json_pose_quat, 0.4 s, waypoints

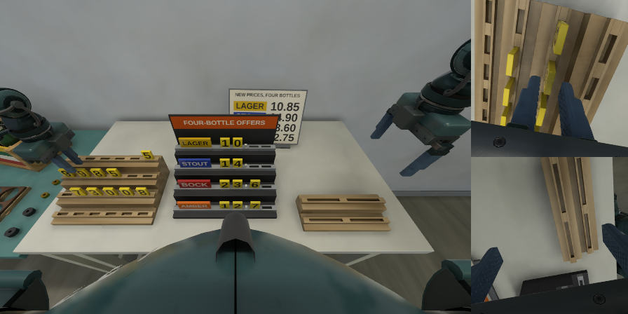R 387 -372 245, 1 -1 -100, -100 0 -1, 110. L 430 489 139, 0 0 -100, 100 0 0, 22. Base. Head 0 48. Camera 108 0 532, 67 0 -74, 0 -100 0
{"right": {"position": [0.387, -0.372, 0.245], "rotation": [0.001, 0.708, -0.706, 0.006], "gripper": 0.110}, "left": {"position": [0.430, 0.489, 0.139], "rotation": [0.003, 0.708, 0.706, 0.001], "gripper": 0.022}, "base": [0.000, 0.000, 0.000], "head": [0.000, 0.836]}

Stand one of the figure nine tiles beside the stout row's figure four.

{"left": {"position": [0.430, 0.489, 0.117], "rotation": [0.003, 0.708, 0.707, 0.002]}}
